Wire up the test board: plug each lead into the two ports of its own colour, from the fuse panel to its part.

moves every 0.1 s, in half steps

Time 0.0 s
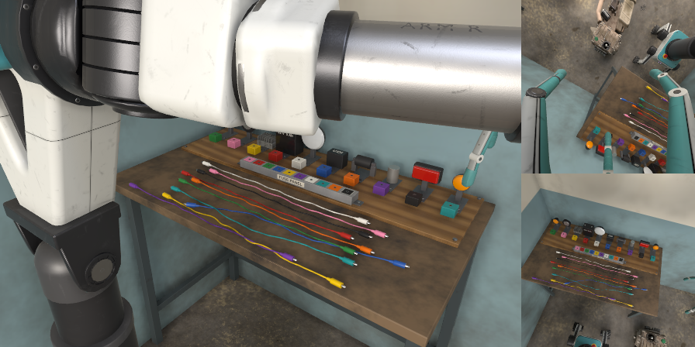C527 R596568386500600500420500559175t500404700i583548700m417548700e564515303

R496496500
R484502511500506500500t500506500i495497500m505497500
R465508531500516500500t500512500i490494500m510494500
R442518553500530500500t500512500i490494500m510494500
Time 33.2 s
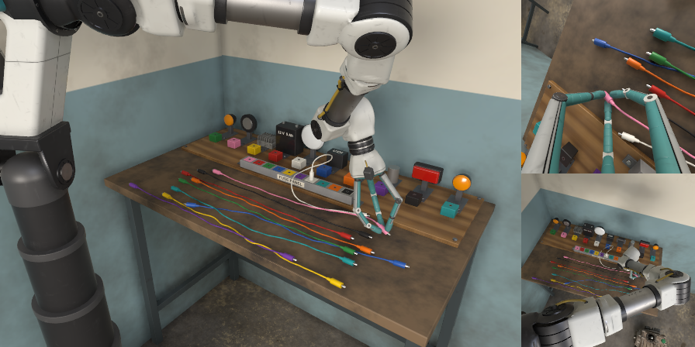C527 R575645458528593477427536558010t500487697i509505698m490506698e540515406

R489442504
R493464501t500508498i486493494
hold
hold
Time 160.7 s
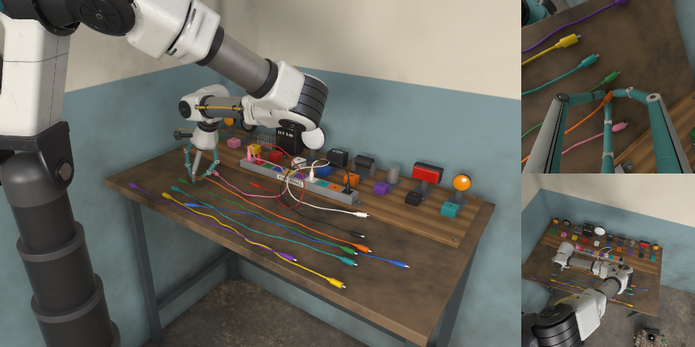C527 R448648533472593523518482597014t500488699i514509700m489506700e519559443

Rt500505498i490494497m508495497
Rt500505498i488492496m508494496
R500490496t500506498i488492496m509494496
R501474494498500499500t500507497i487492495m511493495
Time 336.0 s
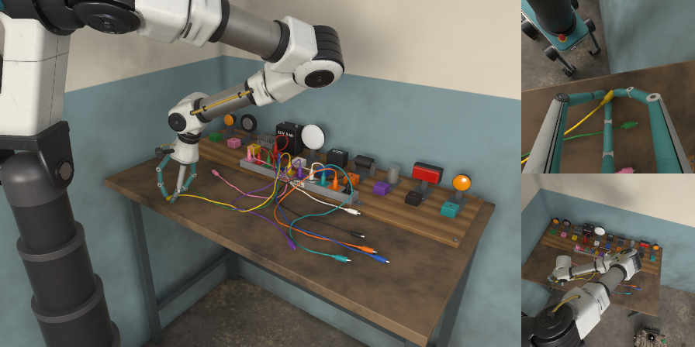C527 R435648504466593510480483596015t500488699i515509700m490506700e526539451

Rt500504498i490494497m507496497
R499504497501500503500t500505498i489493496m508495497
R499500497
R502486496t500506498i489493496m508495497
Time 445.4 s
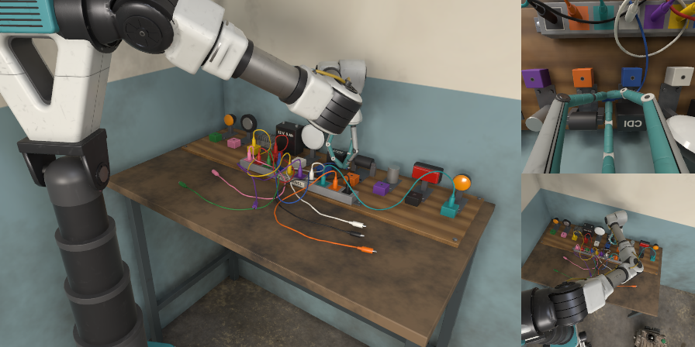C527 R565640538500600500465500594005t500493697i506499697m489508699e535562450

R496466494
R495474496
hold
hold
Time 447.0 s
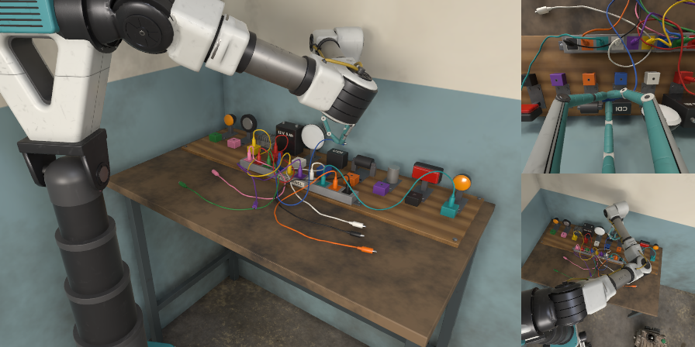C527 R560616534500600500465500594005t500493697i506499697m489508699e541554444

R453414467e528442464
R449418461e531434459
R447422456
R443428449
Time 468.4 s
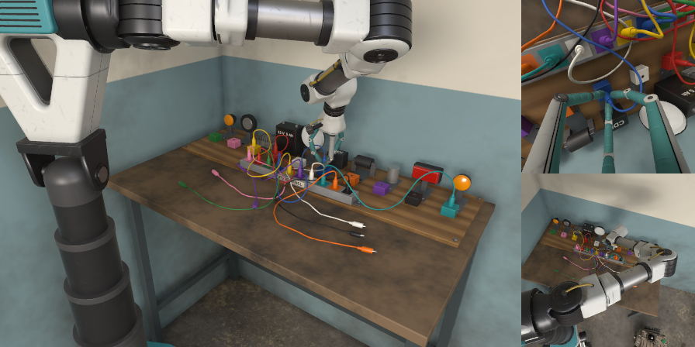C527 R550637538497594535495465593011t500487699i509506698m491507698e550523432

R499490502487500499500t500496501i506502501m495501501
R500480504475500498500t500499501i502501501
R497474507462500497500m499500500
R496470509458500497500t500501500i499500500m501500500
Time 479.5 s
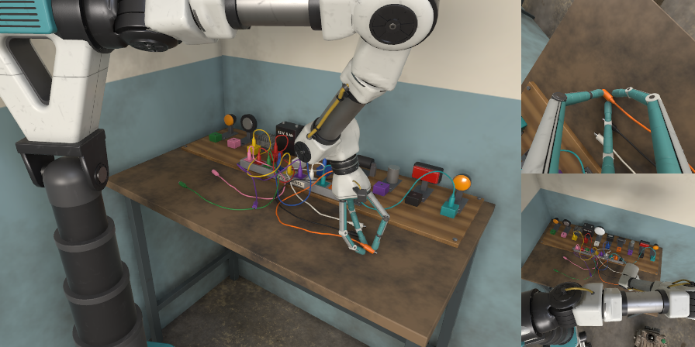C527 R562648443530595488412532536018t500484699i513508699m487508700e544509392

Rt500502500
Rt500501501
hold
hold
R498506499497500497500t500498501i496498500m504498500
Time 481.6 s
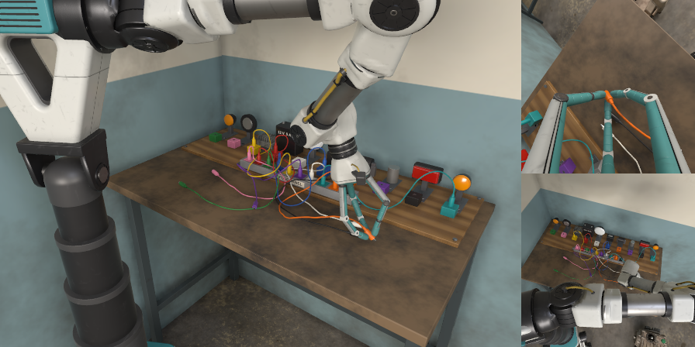C527 R562638443533594487414535536008t500488698i509505698m492504698e542504389

R482444516502502501500t500515495i480488491m519489491
R467416536507512505500t500516494i478487490m520488490e482484466
R453402554514520508500t500517494i477487489m521487490e479488463
R442402575519526512500t500518493i476486488m523487489e485500470
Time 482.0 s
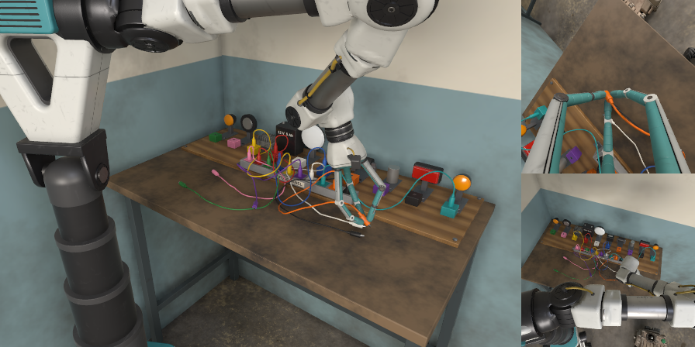C527 R558628447530595488415533541007t500489698i509505698m492504698e539502384

R436406588520528513500t500519493i475485487m524486488e494510484
R437416601522530514500i473484486m525485487
R442422610522530514500t500520492i472483485m527485486
R447432619522530514500t500521492i471483485m528484486
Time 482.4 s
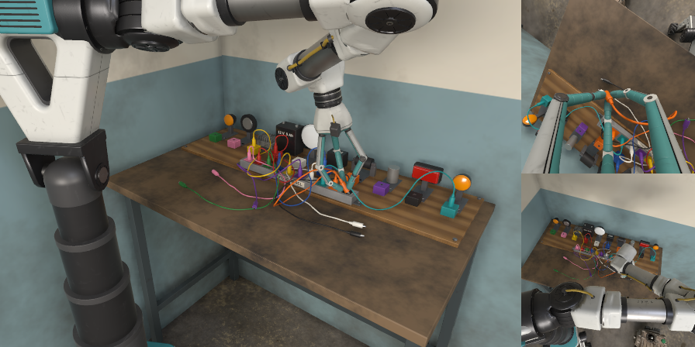C527 R550616460523597494420522555007t500489697i509505698m492504698e539504383

R457438625522532514500
R468446630524534515500e529534558
R483454634525534517500e528536560
R500464635527536518500e526532561
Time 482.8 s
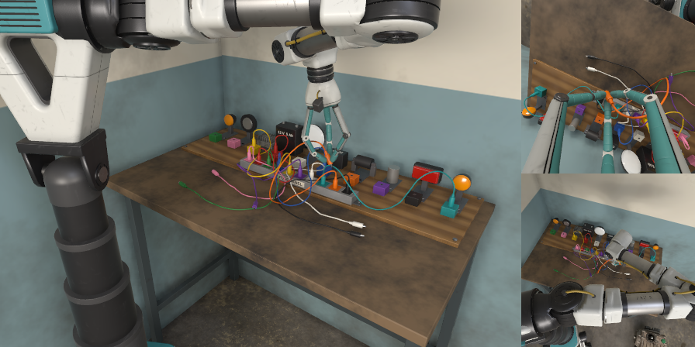C527 R542606483514599504431507572007t500490697i509505698m492504698e544509392

R517474633527538518500e524526560
R534486624530540517500
R548496612530540517500
R562508594530540517500
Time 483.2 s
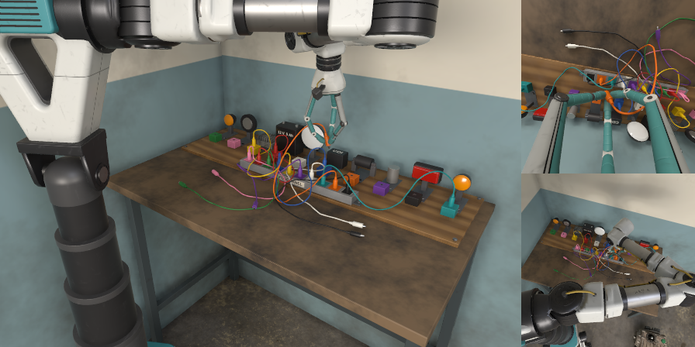C527 R546603504507598517448489585007t500490697i509505698m492504698e547512402

R570516580530538517500m528486486
R574526565530540517500
R574532551532540516500
R571536537532540516500
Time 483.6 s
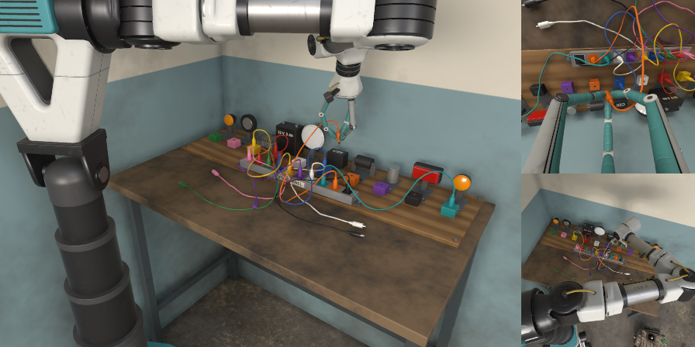C527 R557607517502595531469471591007t500490697i509505698m493505698e548513406

R563542525530538515500
R554548517527534514500
R544554510521528511500t500522491m528483485
R530556506
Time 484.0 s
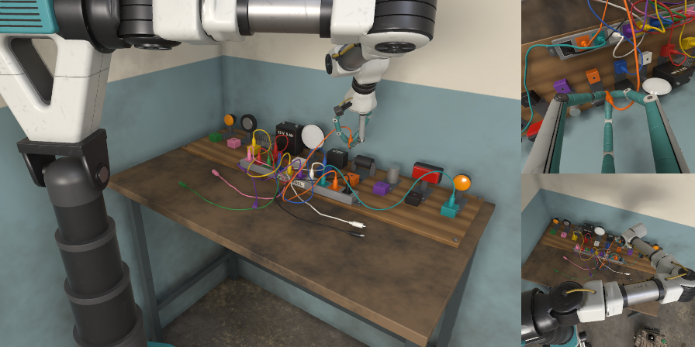C527 R567614522502590544489456589007t500490697i509505698m493505698e548514406

R516552503
R504538500
R500520500
hold
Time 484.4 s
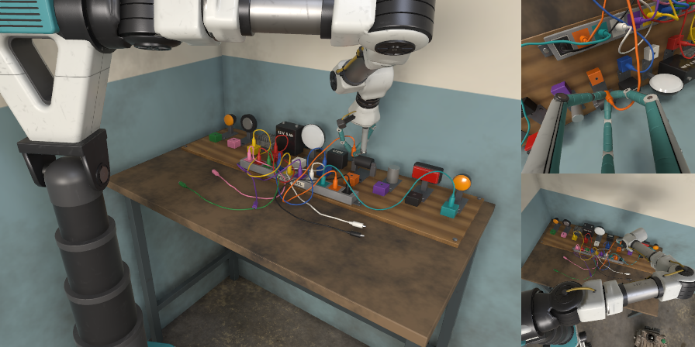C527 R569621523502588547493454588007t500490697i509505698m492504698e549515408

hold
hold
hold
hold
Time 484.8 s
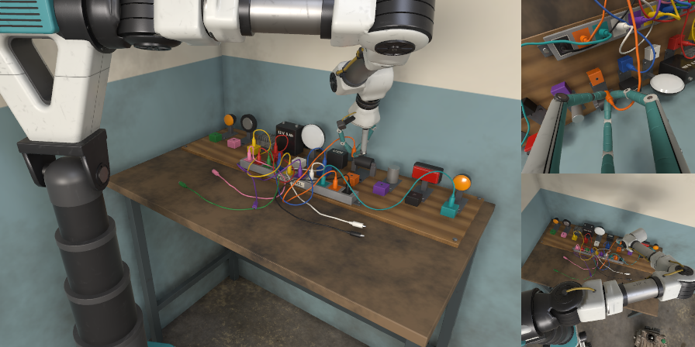C527 R569622523502588547493453588007t500490697i509505698m492504698e549515408

R495496496
hold
R495496496
hold
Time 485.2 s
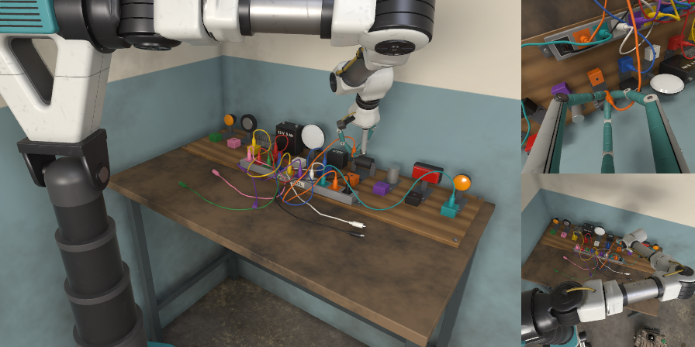C527 R569622522502588547493454588007t500490697i509505698m492504698e549515408

hold
hold
hold
hold
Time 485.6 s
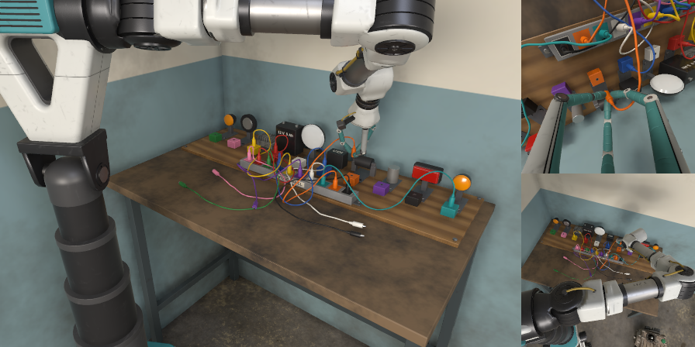C527 R569622522502588547493454588007t500490697i509505698m492503698e549515408

hold
hold
hold
hold
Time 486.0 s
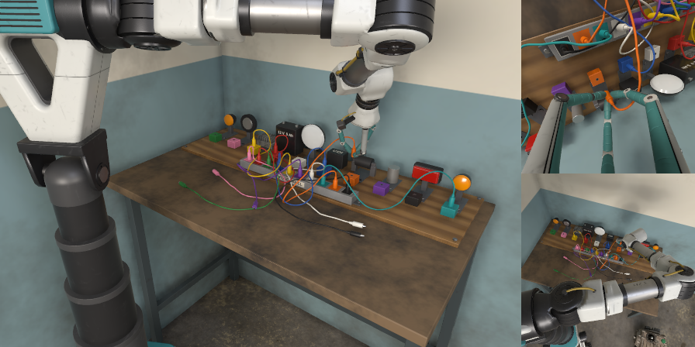C527 R569622522502588547493454588007t500490697i509505698m492503698e549515408

hold
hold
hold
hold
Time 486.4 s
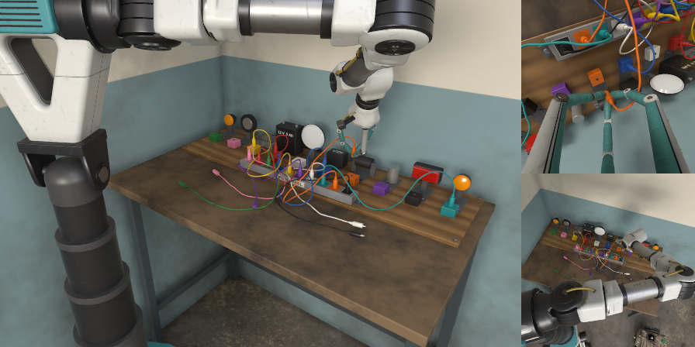C527 R569622522502588547493454588007t500490697i509505698m492503698e549515408

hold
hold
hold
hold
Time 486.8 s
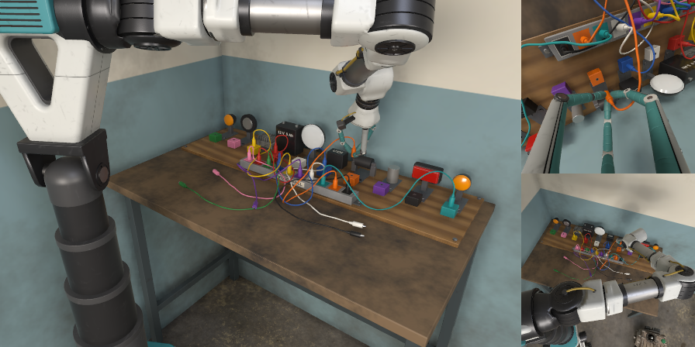C527 R569622522502588547493454588007t500490697i509505698m492503698e549515408

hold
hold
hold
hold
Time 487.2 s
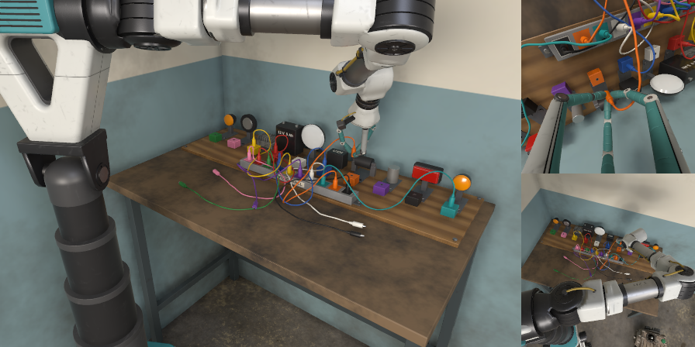C527 R569622522502588547493454588007t500490697i509505698m492503698e549515408

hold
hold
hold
R494516493
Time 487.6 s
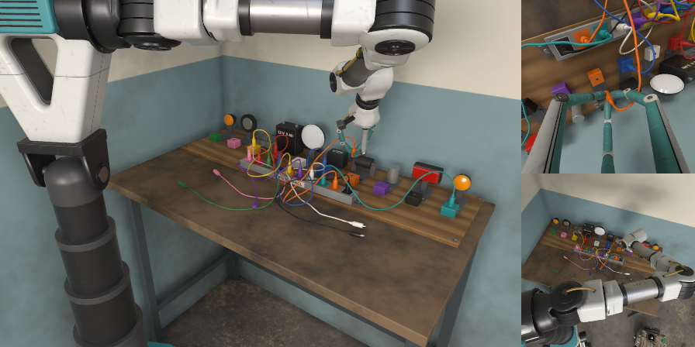C527 R569622522502588547493454588007t500490697i509505698m492503698e549515408

R490534489497502501500
R488548486
R491550490
R494546493
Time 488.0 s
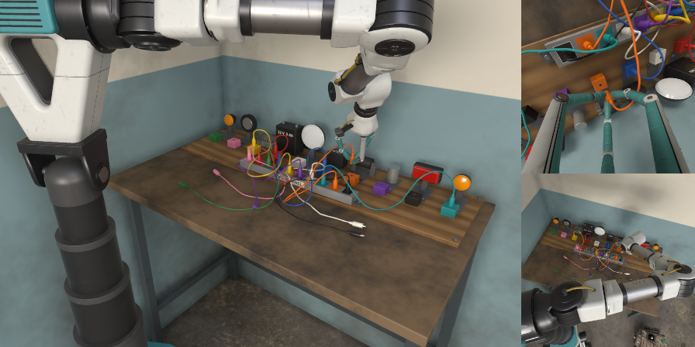C527 R568628521502589546494455589007t500490697i509506698m492503698e549515410

R496538498
R499526502
R500518504
R501512507
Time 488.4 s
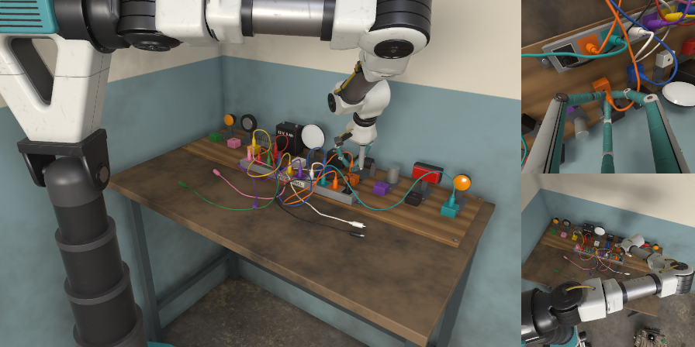C527 R568633521502589546494455589007t500490697i509506698m492503698e550517413

R501510507
R497508503
R494506499
R495504496
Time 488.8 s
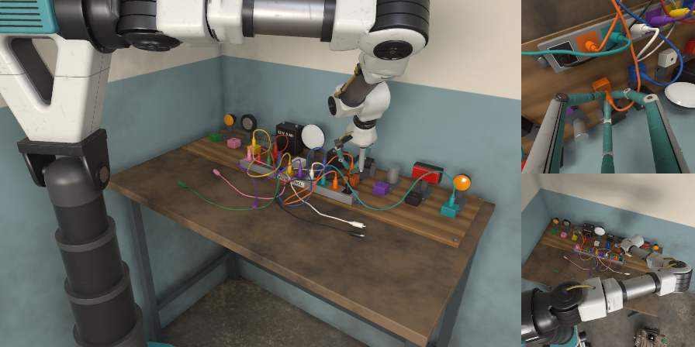C527 R569635522502589546494455589007t500490697i509506698m492503698e550518414

R501502494
R501502498
R499504502
R495504502
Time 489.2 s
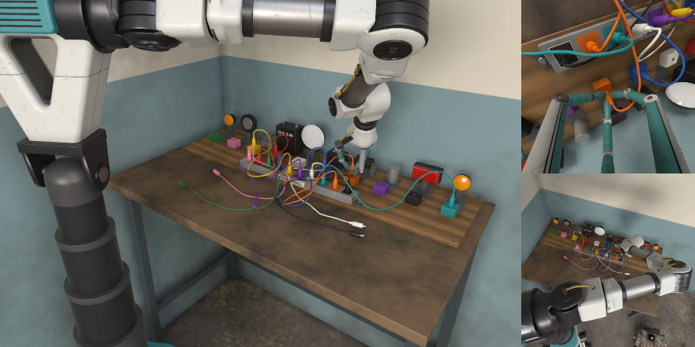C527 R569636522502589546494454589006t500490697i509506698m492504698e550518415

R490506498
R492506494
R497506492
R498506495
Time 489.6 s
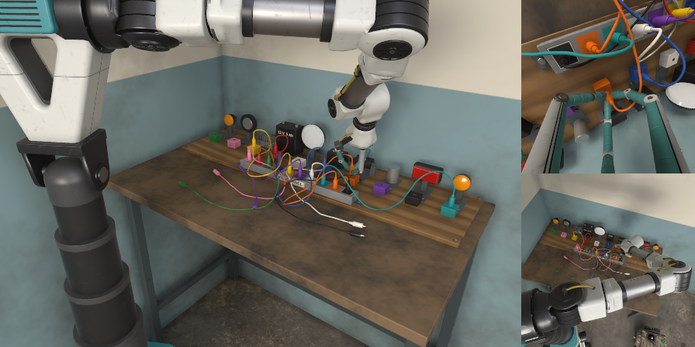C527 R569636522502589546494454589006t500491697i509506698m492504698e550518415

R498508499
R496508500
R494508498
hold
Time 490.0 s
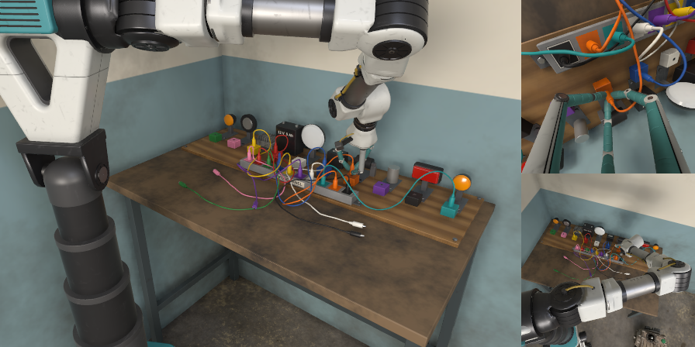C527 R569636522502589546494454589006t500491697i509507698m492504698e550518415

hold
R494500498t500519493i472482486m527485486
R494494498t500517494i475484488m524486488
R496492500t500515495i477485489m523487490
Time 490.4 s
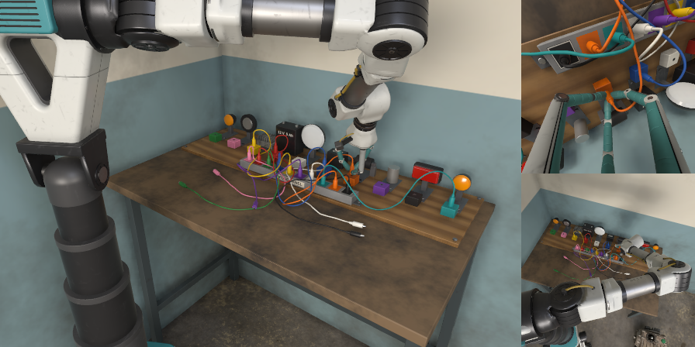C527 R569636522502589546494454589006t500491697i509507698m492504698e550518415

R497494501t500515495i478486490m521488490
R499498502t500515495i479487490m520489491
Rt500514495
R496502498i480488491m519490491
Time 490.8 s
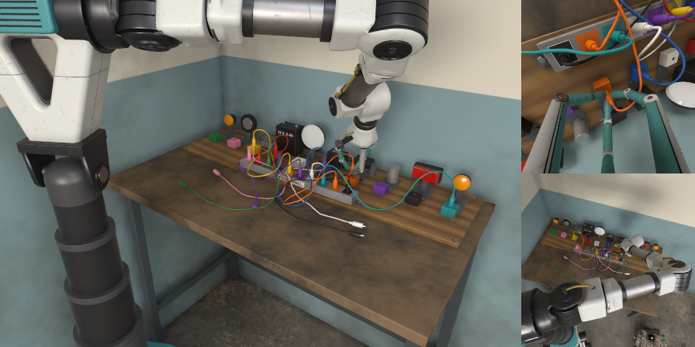C527 R569636522502589546494455589007t500490698i509506698m492504698e550518415

R494504498
R495504496
R497504497
R497506497
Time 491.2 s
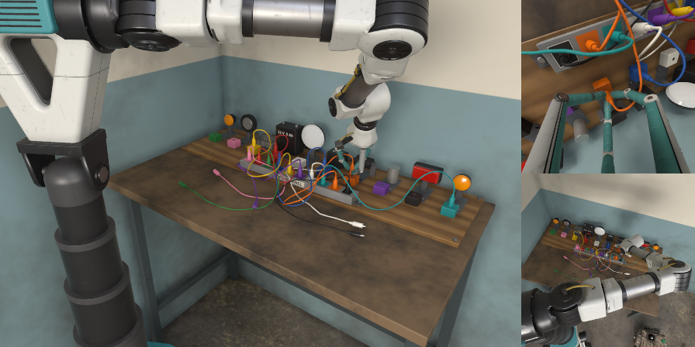C527 R569636522502589546494454589007t500490698i509506698m492504698e550518415

hold
R496508498498500499500
Rt500513496i481488492m518490492
R496508498
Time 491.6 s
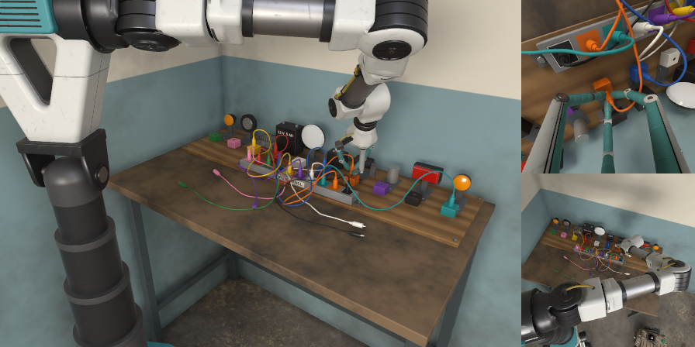C527 R569636522502589546494454589007t500490697i509507698m492505698e550518415

hold
R497508497
hold
hold
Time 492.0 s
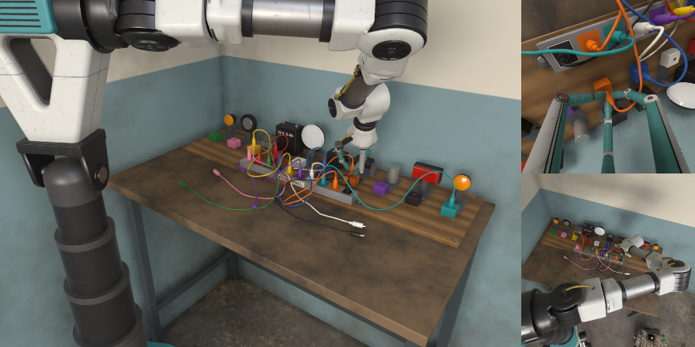C527 R569636522502589546494455589007t500491698i509507699m492505698e550518416

R496502498
R496498498
R497498501
hold
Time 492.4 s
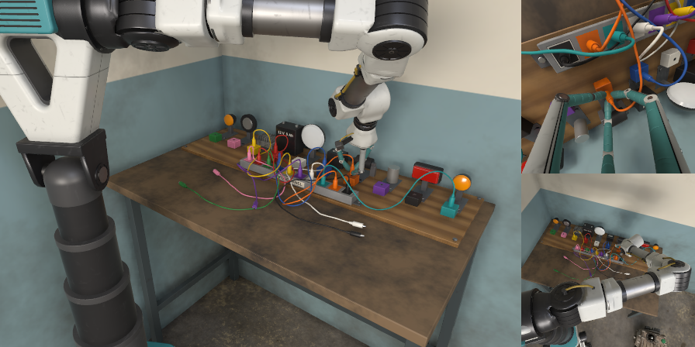C527 R569636522502589545494455589007t500490698i509506699m492505698e550518415

R499498502
R499500502
hold
hold
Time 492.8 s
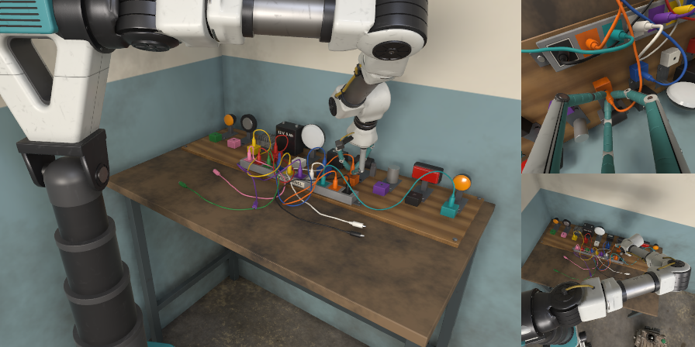C527 R570636522502589545494455589007t500490698i509506699m492504698e550518416

R498502499
hold
hold
R494504498
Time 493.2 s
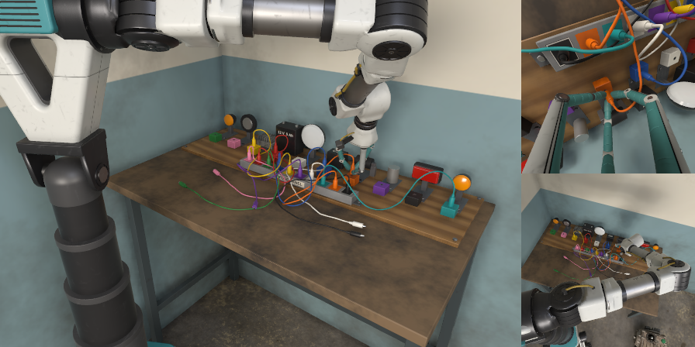C527 R570636522502589545494455589007t500490698i509506699m492504698e550518416

R493504495
R493506495
R493508495
R495510496
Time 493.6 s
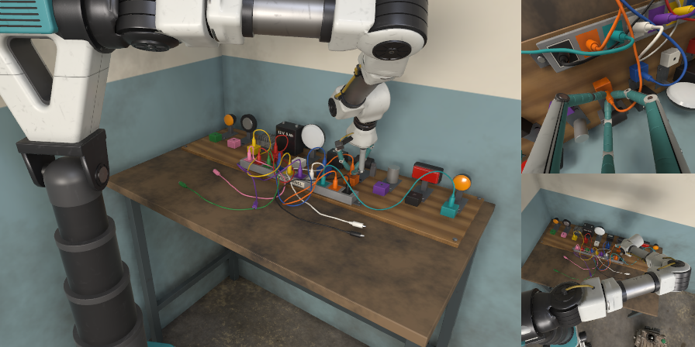C527 R569636522502589545494455589007t500490698i509507699m492505698e550518416

hold
hold
hold
hold
R497506501
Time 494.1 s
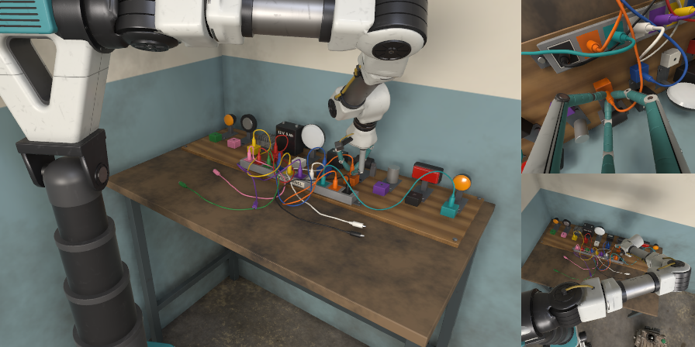C527 R569637522503589546494455589007t500491698i509507699m492505698e550518416

hold
hold
hold
R494500498
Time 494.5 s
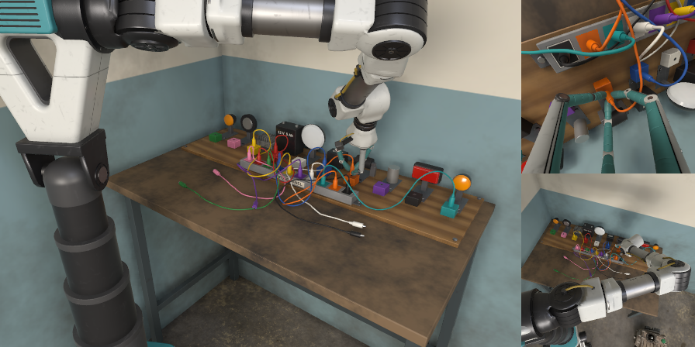C527 R569637522503589545494455589007t500491698i509507699m492505698e550518416

R493496497t500508497i486491494m512492495
R492496499t500499500i497497498m502499499
R494496499497500501500t500495501i504501500m495503501
R497492503487500501500t500494502i504502501m494503502
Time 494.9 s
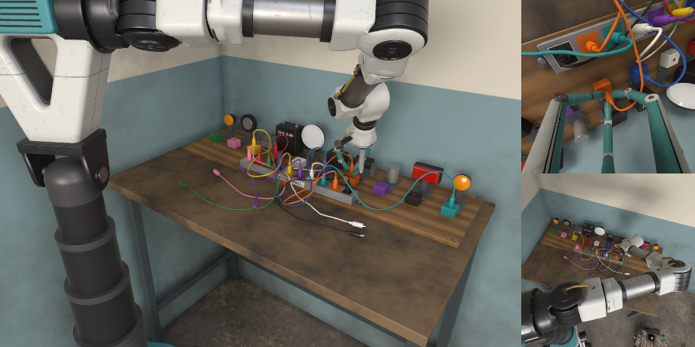C527 R569636522502590545494456589013t500487698i511507699m489506699e550518415

R497486507475500502500i504501501m495503501
R495480511464500502500t500499501i501500501m498501501
R495478511460500502500
R496476509457500503500m501500500
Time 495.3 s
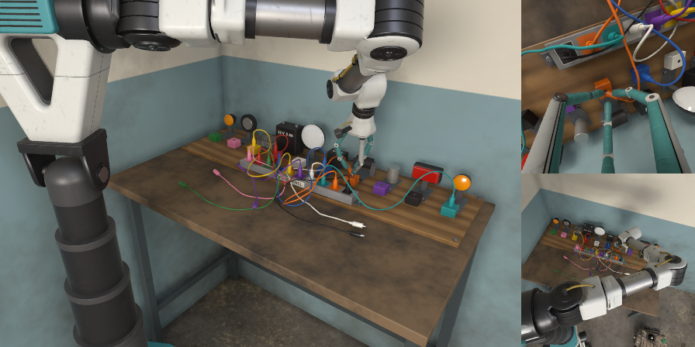C527 R569635522501596528495472596019t500484700i514508700m486508700e550519421

R496476509455500503500e501512583
R496474509455500503500e498510595
R498474510458500501500m501499500
R497478507469500502500
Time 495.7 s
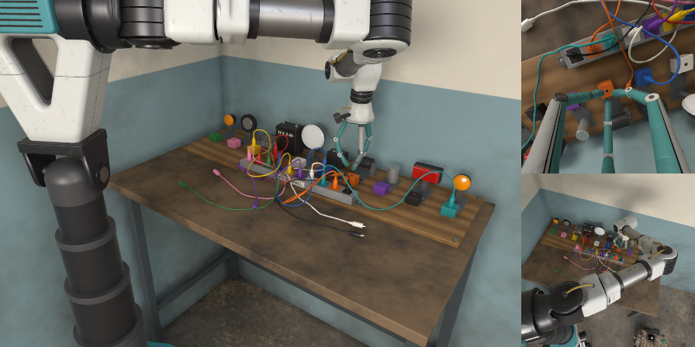C527 R569632523500600505495495600018t500485700i513507700m487508700e550521434

hold
hold
hold
hold
hold
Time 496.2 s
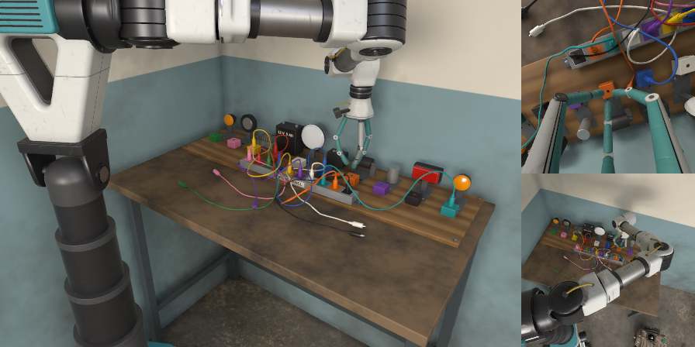C527 R569631523499600500495500600017t500485700i513507700m487507700e550521439

R497486503501490498500t500497500i503502500m497502500
R494476504501478498500
R492470508501466498500
R491474511500458500500
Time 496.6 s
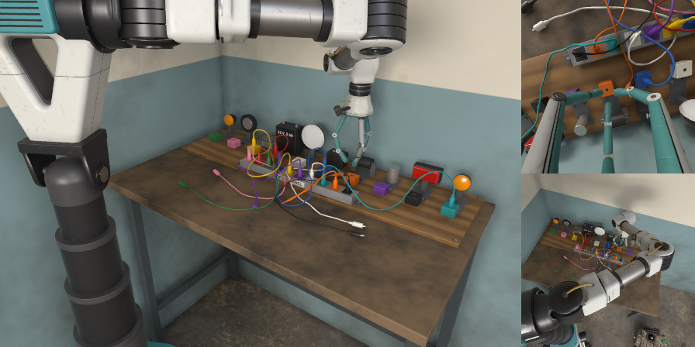C527 R569629523500600500489500599023t500482700i516509700m485509700e550521439

R490480513500452500500
R488486517500450500500
R488488517500448500500
R488490517500448500500
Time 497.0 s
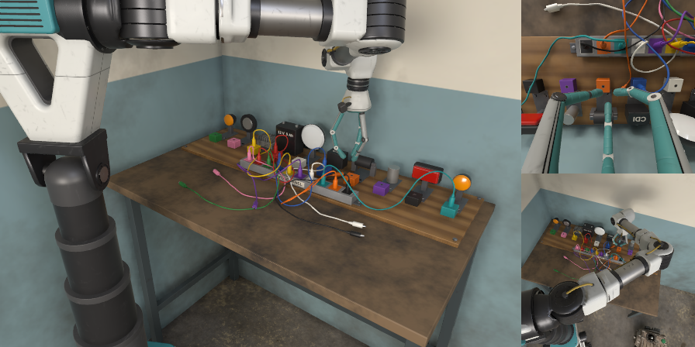C527 R567626526500600500461500592024t500482700i516509700m484509700e550521440

R488492517500450500500
R488496519500450500500
R487498520501450498500
R487498520501448498500
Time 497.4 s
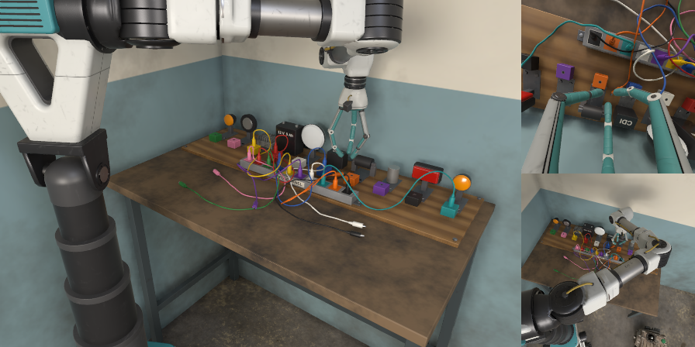C527 R566626529499600500437500578024t500482700i516509700m484509700e549521443

R488500519501448498500
R488500517500448500500
R489502515500450500500e496500524
R489504515500450500500
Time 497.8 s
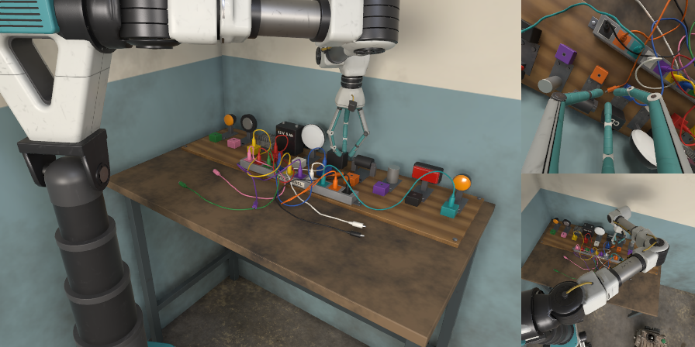C527 R564626532500600500418500557024t500482700i516509700m484509700e549522446

R490508513500454500500
R492510509500460500500
R493508506500472500500
hold
